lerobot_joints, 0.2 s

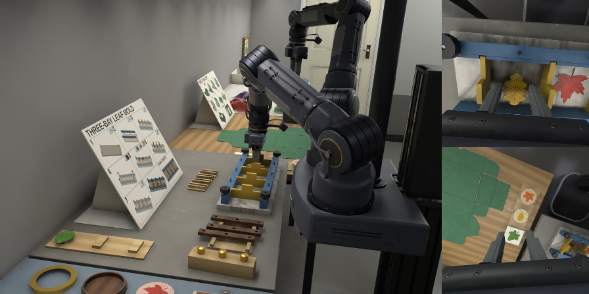R joints -68 -13 -121 73 -23 83 99, 203 -642 313, 0 0 -100, -42 91 0, 36. L joints -47 81 26 67 -44 60 -95, 309 -283 44, 0 0 -100, 3 100 0, 45. Torso joints 589. Base. Camera 187 1147 570, 16 -94 -31, -98 -18 3
{"right_j1.pos": -67.6, "right_j2.pos": -13.2, "right_j3.pos": -121.0, "right_j4.pos": 73.0, "right_j5.pos": -22.7, "right_j6.pos": 83.1, "right_j7.pos": 98.9, "right_grip.pos": 33, "left_j1.pos": -46.5, "left_j2.pos": 81.3, "left_j3.pos": 26.2, "left_j4.pos": 67.2, "left_j5.pos": -44.3, "left_j6.pos": 60.4, "left_j7.pos": -95.1, "left_grip.pos": 41, "t1.pos": 589.2, "forward.pos": 0.0, "left.pos": 0.0, "turn_left.pos": 0.0}

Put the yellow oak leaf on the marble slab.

{"right_j1.pos": -67.6, "right_j2.pos": -13.2, "right_j3.pos": -121.0, "right_j4.pos": 73.1, "right_j5.pos": -22.7, "right_j6.pos": 83.0, "right_j7.pos": 98.8, "right_grip.pos": 33, "left_j1.pos": -46.5, "left_j2.pos": 82.5, "left_j3.pos": 25.8, "left_j4.pos": 67.0, "left_j5.pos": -44.7, "left_j6.pos": 59.3, "left_j7.pos": -94.9, "left_grip.pos": 41, "t1.pos": 589.3, "forward.pos": 0.0, "left.pos": -0.2, "turn_left.pos": 0.0}
